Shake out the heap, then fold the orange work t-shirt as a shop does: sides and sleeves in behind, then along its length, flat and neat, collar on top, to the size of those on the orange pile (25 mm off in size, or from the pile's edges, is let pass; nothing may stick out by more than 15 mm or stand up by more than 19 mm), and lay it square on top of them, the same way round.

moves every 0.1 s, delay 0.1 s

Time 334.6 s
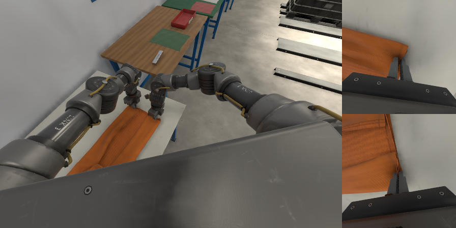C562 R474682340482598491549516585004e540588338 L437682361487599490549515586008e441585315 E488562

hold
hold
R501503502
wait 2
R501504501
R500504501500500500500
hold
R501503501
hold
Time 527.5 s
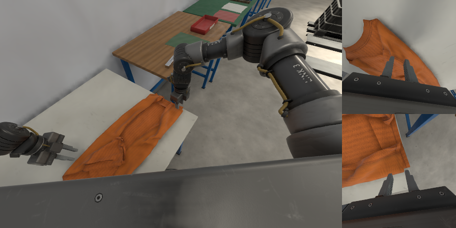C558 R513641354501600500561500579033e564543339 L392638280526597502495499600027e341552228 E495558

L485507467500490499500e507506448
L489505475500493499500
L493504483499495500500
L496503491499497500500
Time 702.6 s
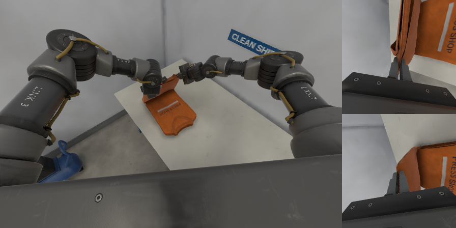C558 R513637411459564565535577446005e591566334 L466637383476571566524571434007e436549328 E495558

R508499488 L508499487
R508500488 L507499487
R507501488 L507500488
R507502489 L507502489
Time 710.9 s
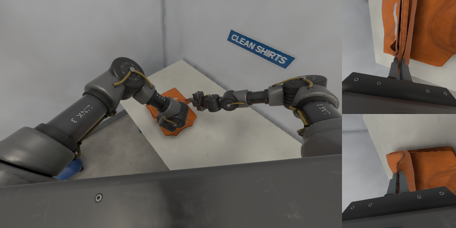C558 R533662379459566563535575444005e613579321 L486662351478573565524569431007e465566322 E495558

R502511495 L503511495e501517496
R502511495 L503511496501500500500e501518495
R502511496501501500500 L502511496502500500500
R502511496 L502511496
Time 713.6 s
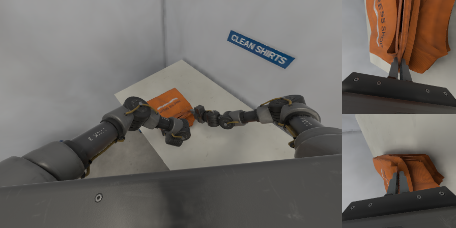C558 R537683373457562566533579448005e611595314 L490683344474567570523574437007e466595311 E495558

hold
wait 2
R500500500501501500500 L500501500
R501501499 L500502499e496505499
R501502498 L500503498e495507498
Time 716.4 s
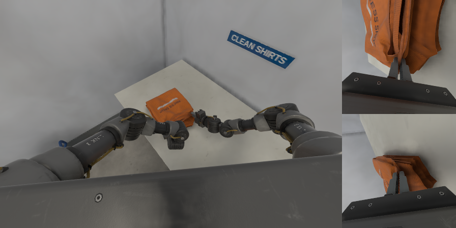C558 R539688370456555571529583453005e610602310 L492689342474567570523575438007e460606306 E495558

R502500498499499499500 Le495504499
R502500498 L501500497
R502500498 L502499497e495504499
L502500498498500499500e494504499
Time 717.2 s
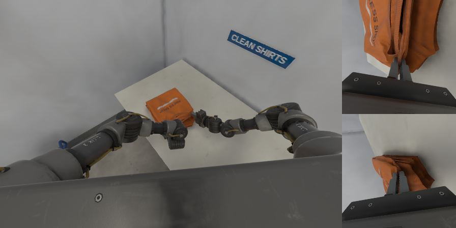C558 R540688369456556570530583453005e611601309 L493688341474567569523574437007e458609304 E495558

R501499500 L501499498
R500497500 L501497498e495504498
R500496500 L501497498500501500500e493506497
R500496500500500500510 L500497499500501499505e493504498
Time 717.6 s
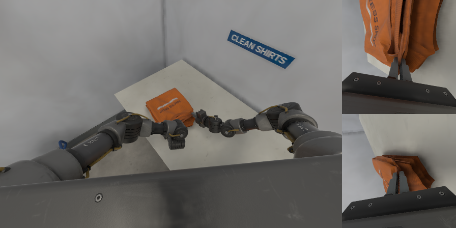C558 R540688369456556570530583453005e612601309 L493687340474568569523574436007e456610303 E495558

R499495500500500500503 L500497499e494504498
R499495501500500500510 L499496500500500500508e494504498
R499495502 L499496502e495504498
R499495502500500500511 L499496503500500500508e495502499
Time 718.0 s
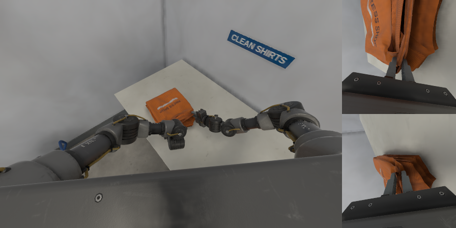C558 R540686369456556570530583452008e612599310 L493686340475568569523574436015e454612303 E495558

R498496502 L499496504e494502499
R498496503500500500508 L498496503500500500507e494502499
R498497502 L498497503e495502499
R498497502500500501503 L499498502500500500503e495502499
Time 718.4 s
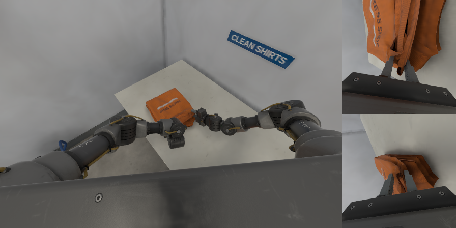C558 R539684370456556570531583452030e612598311 L492684341475568569523573436030e451613303 E495558

Le496502499
R500499500
R501500498 L501500498e497504497
R502500497 L502500497e496505495
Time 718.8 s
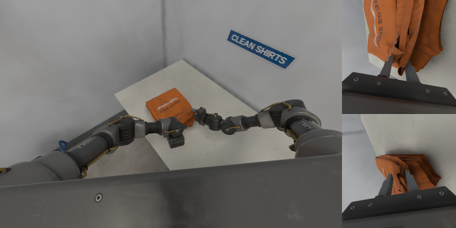C558 R539683370455556570530583452033e613598311 L492684342475568569523574436033e450613302 E495558

hold
hold
hold
hold
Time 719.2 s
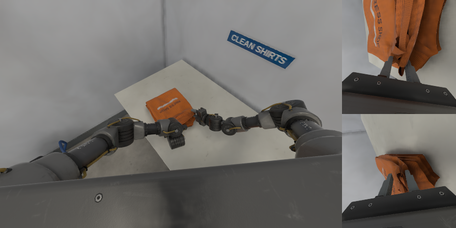C558 R539684369455556570530583452033e613598310 L493684341475568569523574436033e449615301 E495558

hold
R500500499 L500499499
R501500498 L501499498
R502500497 L501500497e497505496
R502500496 L502500497501500500500e496506495
R503500495 L502500496e497506495
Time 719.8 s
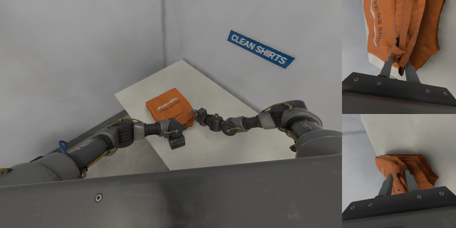C558 R540684369455556570530583452033e614598310 L493684341475568569523574436033e448616300 E495558

R503499495501500499500 L503500495e498505495
R503499494 L503500495e498505495
R503500494 L503500494e499506494
R503500493 L503499494e499505494
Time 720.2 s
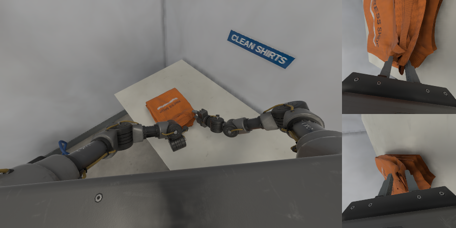C558 R541683366456556570530583453033e615598309 L494684339475567569523574437033e448618298 E495558

R504500494 L504500494e499505494
R504500494 L504500494e499505495
R504500493 L504500493e500505494
R504500493 L504499493e501504495
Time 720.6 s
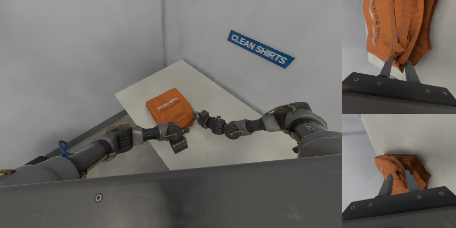C558 R543683364456556570530583453033e617598307 L496684336475567569523574437033e447620295 E495558

R504500493500501500500 L504500493501500500500e502504495
R504500492 L504500493e503504495
R504499492 L505499493e503505494
R505498492 L505497492e503505493
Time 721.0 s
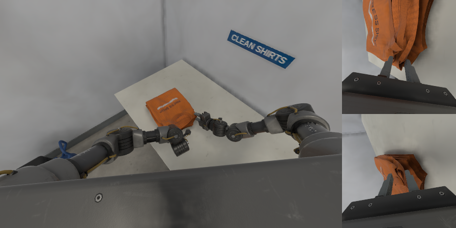C558 R545683361456556570530583453033e619598306 L498684333475567570523574437033e449622293 E495558

R506497491 L506497491e503506491
R506495490 L506495490e503507490
R506493490 L507493491e502508489
R505492492 L505493491499500500500e500508490
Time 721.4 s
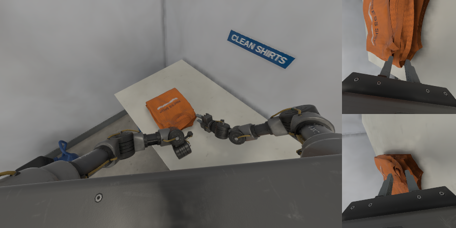C558 R547682357457556571530583453033e622597304 L500682330475567570523574437033e449625289 E495558

R503493494499500499500 L503493493e497507491
R501494496497500498500 L502494493496500499500e494507490
R500495497495500497500 L501495494494501498500
R500494496494500497500 L500495494492501497500
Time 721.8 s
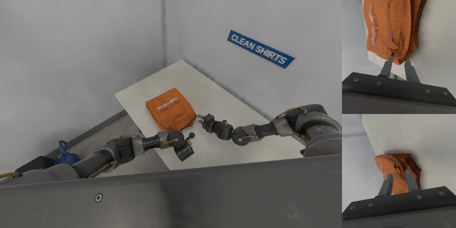C558 R548679355458559569532581451033e624594304 L502679327475570567524572434033e448628285 E495558

R500493496495500497500 L499494494492501497500
R499494495495500497500 L499493494492501497500
R499494496494500496500 L499493494493501497500
R499493496494499496500 L498493494493500497500e497510481
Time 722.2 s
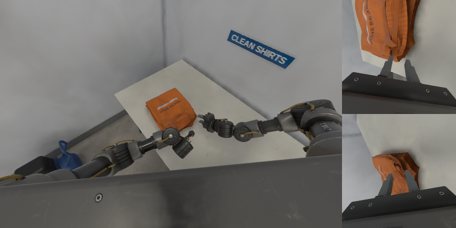C558 R548677353460566564535575444033e626589306 L502677324480578559526562426033e446633277 E495558

R499492497495500497500 L497493494493500498500e497510480
R498493496495500497500 L497493494493501498500
R498494497495500497500 L497493495494501498500
R499495498 L498494496496500498500
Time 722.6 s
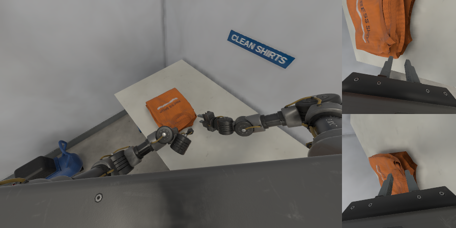C558 R548674351464572559539569439033e626584308 L501674322483585551527553420033e446637269 E495558

R499496498498500499500 L498496498498500499500
L499498499
hold
L500500500500500500500
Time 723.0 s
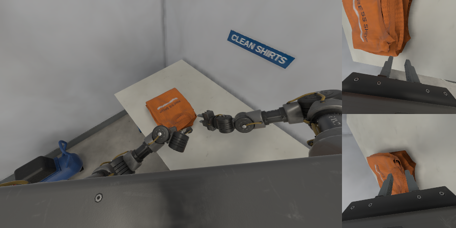C558 R547673351465574557540567437033e626583309 L500672321484586548528551418033e447638267 E495558

hold
L499499500500500500503
R498500500499500499500 L497496503500498499500
R497500499 L494492507500496497504
R496499497498500499500 L490486513501494495500
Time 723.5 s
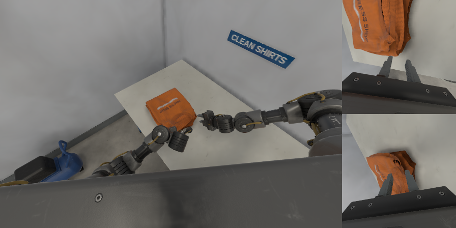C558 R547673351465575557540566437033e625583310 L499671322484586548530550419039e447638266 E495558

R495499496498500499500e495496506 L486481518502492494505
R493499496497500499500 L483476522502489493500
R492500495497500498500 L482474525502488492506
R492500495496499498500 L482474526502488492500
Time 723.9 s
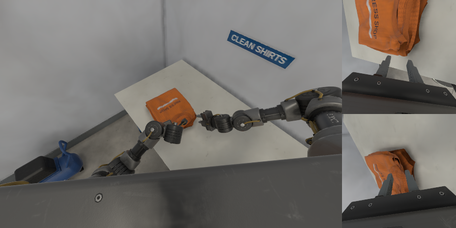C558 R545673349466577554541564435033e623582312 L493664330486587547544548424050e447638265 E495558

R492500496496499498500 L483475526503487492505
R492500496496500498500 L483477525503487492500
R492500496497500498500 L484478525503487492503
R492500497497500498500 L486480525504487491500
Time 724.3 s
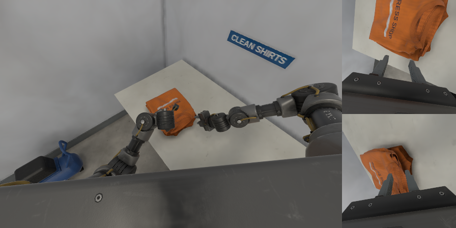C558 R542673347468581550543559432033e620580316 L486654340488587548562544436058e449636269 E495558

R492501497497500498500 L488481525505487491503
R492501497497500498500 L490482526506486491500
R492501497496500498500 L492484527506486491503
R492501498496500498500 L494484529506486491500
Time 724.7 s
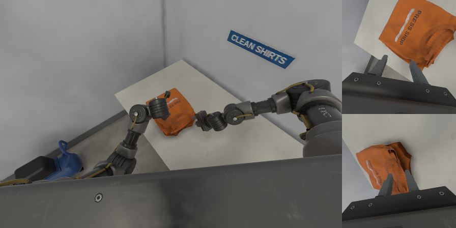C558 R538673346470583547544555430033e616580319 L482646351489585551579539452064e447634276 E495558

R491501499497500498500 L496484530505486491500
R491501499497500498500 L498485529505487491500
R491501498497500498500 L499485530506487491505
R491501498497500497500 L500486531506486491500
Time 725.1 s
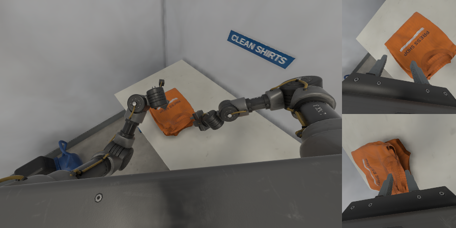C558 R535673346472586543546551427033e610579322 L480640363490583556591530471069e443628286 E495558

R490501498496500497500e482496512 L500488532505486491503
R490501499496500498500e482494512 L499489533505487491500
R490501499496500498500e482496510 L498490534505488491500
R489502498496500497500 L500490535505489492500
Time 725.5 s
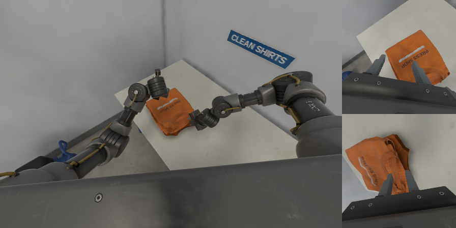C558 R531674345475589538547546425033e603578327 L480635376489580559598520492072e438619297 E495558

R489502498495500496500 L501491536505490492503
R489501499494500496500 L502491538505491492500
R488501499494500496497 L502492539505491493500
R489501499495500497500 L503493537504492494500
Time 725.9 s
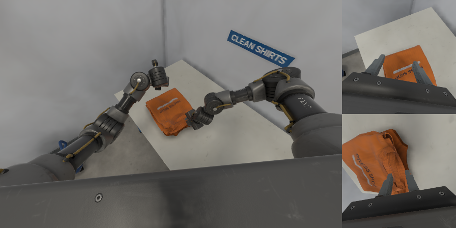C558 R526674345480593532550538422033e594577331 L481631392488577563599509508075e436608308 E495558

R490501498496500497500 L503495533504493494500
R493501499497500498500 L504496525503495495500e506485511
R494501499498500498500 L503497517502497497503
R497500500499500499500 L503499508
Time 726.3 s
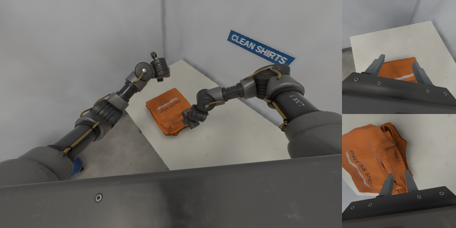C558 R523675344483595526551531420030e588576333 L482629404488575565598501518075e438600314 E495558

L501499502501500499500
hold
L500500499500500500500
hold
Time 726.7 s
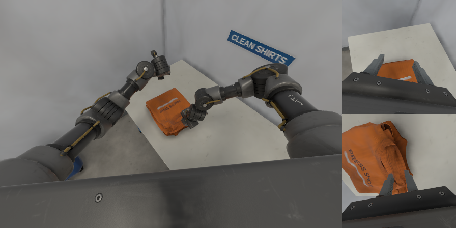C558 R522675344484595526551531420030e587576333 L482629406488574566598500518078e438600314 E495558

hold
hold
hold
L500501500
L500504500
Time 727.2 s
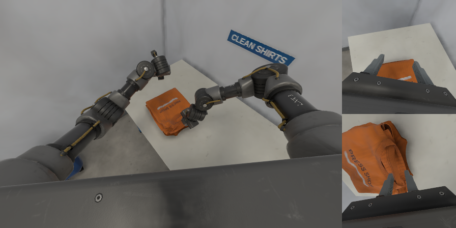C558 R522675344484595526551531420030e588576333 L482629406488575565598500518078e438600314 E495558

Re500500502 L500506500e500506500
Re500501502 L499508500e500510500
R500499500e501503503 L500511500e500513500
Re501503502 L500512500e500513500
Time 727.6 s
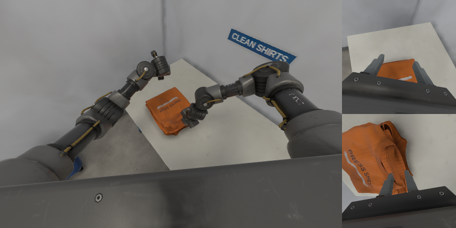C558 R522672344483595526551531420030e588574334 L482629406488575565598500518078e438600314 E495558

Re501504503 L500515499e500515500
Re500504503 L500516499e500517500
R500500499e500505503 L500518500e500519500
Re500505503 L500519500e500520500
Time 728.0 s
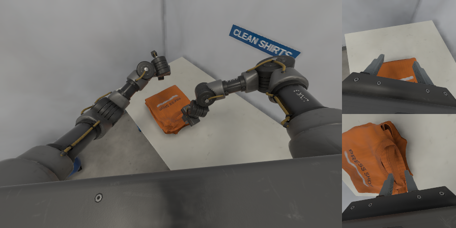C558 R522665344483595526551531420030e588569335 L482629406488575565598500518078e438600314 E495558

Re500505503 L500521500e500521500
Re500505503 L500522500e500522500
Re500505503 L499523500e500523500
Re500505502 L500523500e500523500
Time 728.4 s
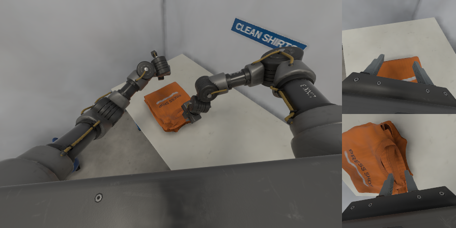C558 R522656344483595526551531420030e588562336 L482629406488575565598500518078e438600314 E495558

Re500505502 L500523500e500523500
Re500505502 L500523499e500523500
Re500504501 L500523499e500523500
Re500504501 L500522500e500522500
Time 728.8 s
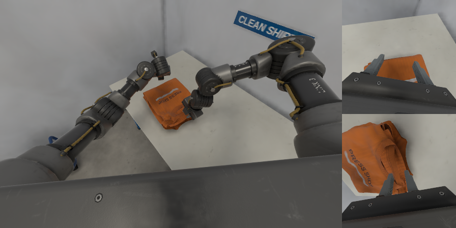C558 R522646344483595526551531420030e588554336 L482630406488575565598500518078e438600314 E495558

Re500504500 L500521500e500522500
Re500504500 L500520500e500522500
Re500504500 L500519500e500520500
Re500503500 L500517500e500518500
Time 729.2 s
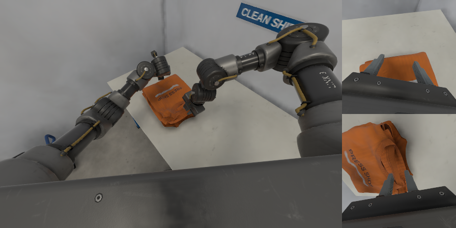C558 R522637344484595526551531420030e589547337 L482629406488575565598500518078e438600314 E495558

Re500503499 L500515500e500515500
Re500503499 L500513499e500513500
R500501500e500503499 L500510499e500511500
L500508500e500509500
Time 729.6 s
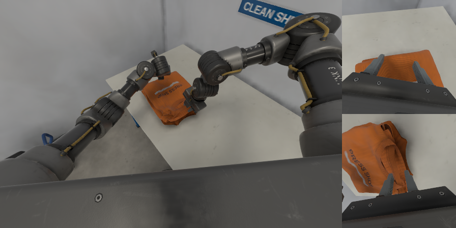C558 R522632344484595526551531420030e589543336 L482629406488575565598500518078e438600314 E495558

L500506500e500506500
L500504500e500503500
hold
hold
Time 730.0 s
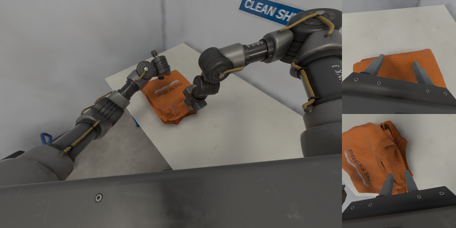C558 R522630344484595526551531420030e589541336 L482629406488575565598500518078e438600314 E495558

hold
R497500499499500500500 L497501498
R494501498499500499503 L495503497
R491501497499500499500 L492504495
R488501497498500499504 L490505494
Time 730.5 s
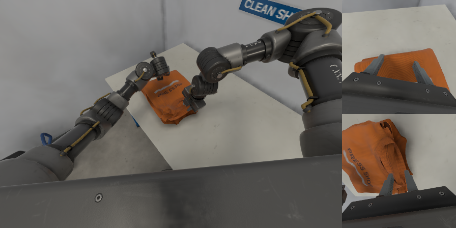C558 R520630343484596525551529419033e586541337 L480630405488575565598500518078e436601313 E495558

R486502497497500498500 L488507494
R485504497497500498500 L489508494
R485505498497500498500 L490509495
R486505498497500498500 L491509496
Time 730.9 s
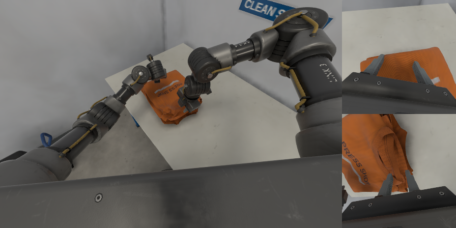C558 R514632342487597521552525418034e579542338 L476633402488575566598500518078e432605311 E495558

R487506499497500498500 L492510497
R489507500497500498500 L495510497
R490509501497500498500 L497510498
R492509501 L497509499
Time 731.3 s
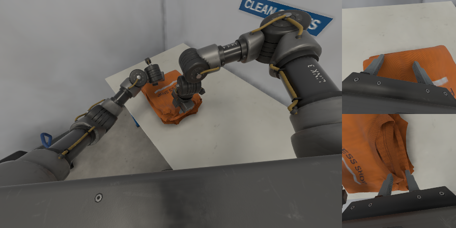C558 R510635342490598516553519417034e572544339 L473637401488575565598500518078e429606309 E495558

R494508501498500499500 L498507500
R497506501 L499504500
L500502500
hold
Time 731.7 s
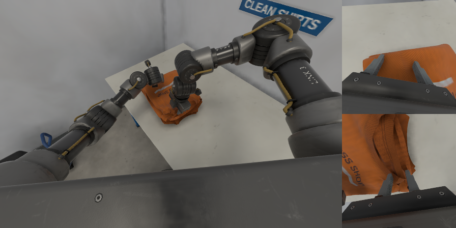C558 R508637343491599515553517417034e570546339 L473639401488575565598500518078e429606309 E495558

R499500500
hold
hold
L500502500
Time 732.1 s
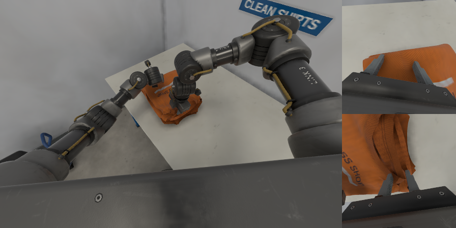C558 R508637343491598515553517417034e570546340 L473639401488575565598500518078e429606309 E495558

L500504500
L500505500
L500504500
L500504500
